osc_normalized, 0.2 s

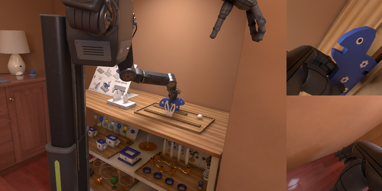R 441 -229 531, 0 0 -100, 100 0 0, 81, tips 13 -10 103, 18 89 104, 3 90 105, -11 90 102, -24 88 86. L 331 616 69, -21 12 -97, -48 -88 0, 12, tips 12 -26 104, 20 -50 106, 5 -51 105, -8 -34 56, -18 -33 50. Base. Camera 287 -788 532, -10 95 -29, 99 12 5

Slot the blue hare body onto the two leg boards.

[0.000, 0.000, 0.000, 0.000, 0.000, 0.000, -1.00, 0.000, 0.000, 0.000, 0.000, 0.000, 0.000, 0.000, 0.000, 0.000, 0.000, 0.000, 0.000, 0.000, 0.000, 0.000, 0.000, 0.000, 0.000, 0.000, 0.000, 0.000, 0.90, 0.000, -0.009, 0.000, 0.000, 0.023, 0.001, 0.000, 0.019, 0.000, 0.000, 0.000, 0.000, 0.000, 0.000, 0.000, 0.000, 0.000, 0.000]
